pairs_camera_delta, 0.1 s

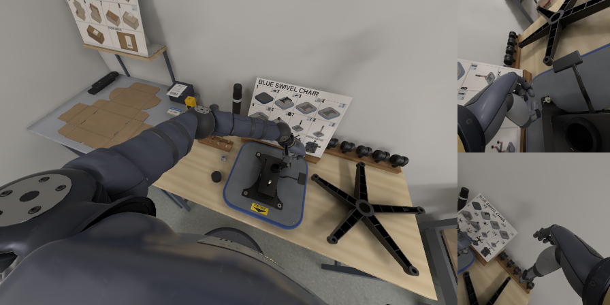R 525 -79 284, 1 23 97, 2 -97 23, 94, tips 15 -8 124, 21 101 125, 4 101 125, -13 102 122, -27 99 105. L 298 30 737, 0 47 89, -100 -2 1, 2, tips 18 -34 105, 19 -59 107, 6 -43 73, -10 -40 64, -21 -39 58. Base. Head 21 57. Camera 728, 0 -55 -84

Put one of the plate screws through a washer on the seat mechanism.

R: grip=+1 thumb thumb_x=+0 thumb_y=+0 thumb_z=+0 index index_x=+0 index_y=+0 index_z=+0 middle middle_x=+0 middle_y=+0 middle_z=+0 little little_x=+0 little_y=+2 little_z=-1 | L: position x=+0 y=+2 z=+4 rotation rx=+0.4 ry=+0.0 rz=+0.0 grip=+3 thumb thumb_x=+0 thumb_y=+2 thumb_z=+1 index index_x=-1 index_y=-3 index_z=+1 middle middle_x=+0 middle_y=+0 middle_z=+1 ring ring_x=+0 ring_y=+0 ring_z=+2 little little_x=+0 little_y=+0 little_z=+2 | base forward=+0 left=+0 turn_left=+0.0 | head pan=-0.2 tilt=-0.1
